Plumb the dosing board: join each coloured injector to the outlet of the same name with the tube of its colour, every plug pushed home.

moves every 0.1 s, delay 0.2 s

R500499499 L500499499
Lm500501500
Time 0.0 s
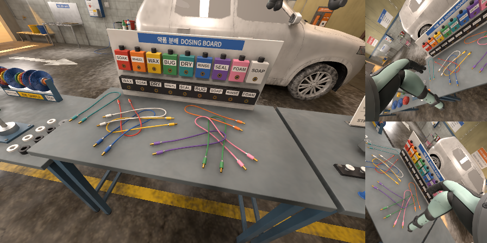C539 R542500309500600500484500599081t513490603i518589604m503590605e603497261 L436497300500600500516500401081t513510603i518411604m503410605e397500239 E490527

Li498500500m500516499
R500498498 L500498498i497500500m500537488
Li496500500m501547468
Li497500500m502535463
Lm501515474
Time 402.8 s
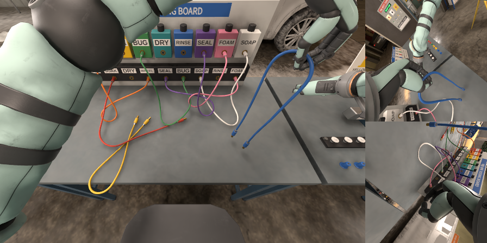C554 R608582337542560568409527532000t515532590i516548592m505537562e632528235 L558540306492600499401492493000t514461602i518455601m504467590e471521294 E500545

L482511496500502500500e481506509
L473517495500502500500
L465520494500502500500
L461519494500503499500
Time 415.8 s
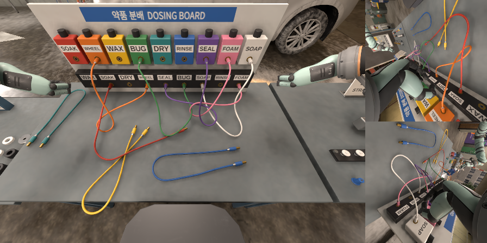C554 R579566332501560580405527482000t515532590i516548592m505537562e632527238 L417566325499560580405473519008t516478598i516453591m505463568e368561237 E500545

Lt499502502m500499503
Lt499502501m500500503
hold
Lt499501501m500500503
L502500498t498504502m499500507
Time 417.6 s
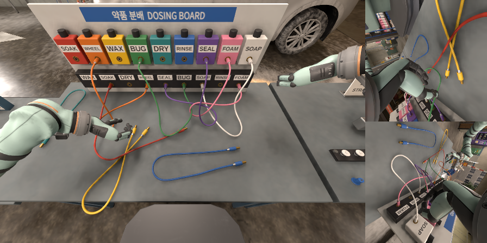C554 R579566332501560580405527482000t515532590i516548592m505537562e632527238 L456602312531559575421472555022t513489605i516453591m504455601e377587243 E500545

L503517503m500499501
L501508501
L500501500
hold
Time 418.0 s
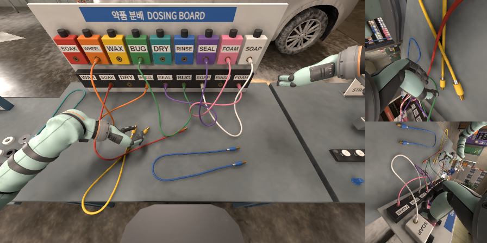C554 R579566332501560580405527482000t515532590i516548592m505537562e632527238 L461614313537560571426473561024t513489605i516453591m503451605e382595244 E500545

hold
L500502502501501499500
L501506504503503499500
L502510505504504498500
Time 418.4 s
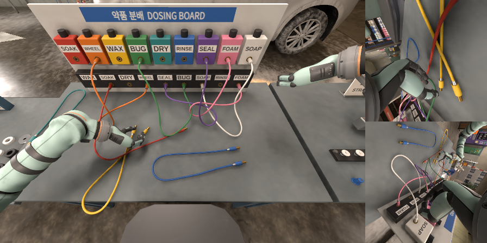C554 R579566332501560580405526482000t515532590i516548592m505537562e632527238 L461615313537559571426473561024t513489605i516453591m503451605e383595245 E500545

L502513506504505498500
L502513506503504498500
L502511504502503499500
L501507502
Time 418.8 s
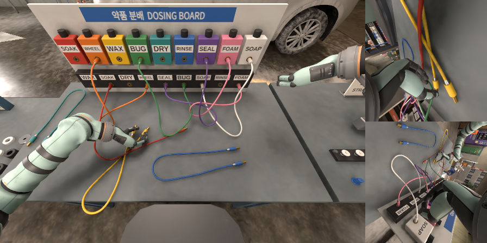C554 R579566332501560580405526482000t515532590i516548592m505537562e632527238 L462620316544555572429472565024t513489605i516453591m503451605e385599244 E500545

L501504501
hold
hold
hold
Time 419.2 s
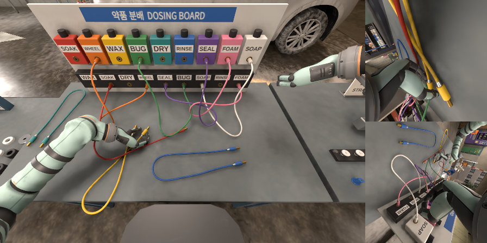C554 R579566332501560580405527482000t515532590i516548592m505537562e632527238 L463623318545553571430472566024t513489605i516453591m503451605e388602244 E500545

Lt500482500
Lt502470496
Lt503469494
Lt504468488
Lt506465481
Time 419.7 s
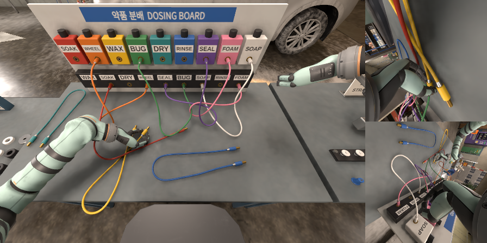C554 R579566332501560580405526482000t515532590i516548592m505537562e632527238 L463623318545554571430472566011t513475605i516453591m503451605e388602244 E500545

L500500499t506466480m501503498
Li500505499m501507497
Lt505470482m501510495
Li501507498
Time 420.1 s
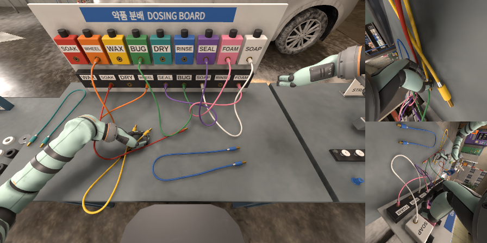C554 R579566332501560580405527482000t515532590i516548592m505537562e632527238 L463623318545553571430471566007t513467604i515448592m503447607e388602244 E500545

hold
hold
L499486496500499500500
L496470494500497499500
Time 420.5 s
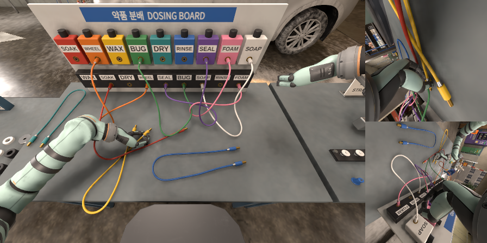C554 R579566332501560580405526482000t515532590i516548592m505537562e632527239 L463623318545553571430471566006t513466604i515447592m503447606e388602244 E500545

L492453493502495498500e486481500
L488442493504493497500e483477498
L485439497508493496500e484479496
L482439503512493494500
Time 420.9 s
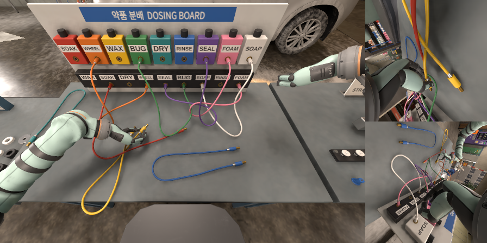C554 R579566332501560580405526482000t515532590i516548592m505537562e632527238 L462614316543553573428472563006t514465603i515446592m503447606e383596244 E500545

L480440509514492493500
L477440513515492493500
L475438511516492493500
L474438507516492494500e497494498
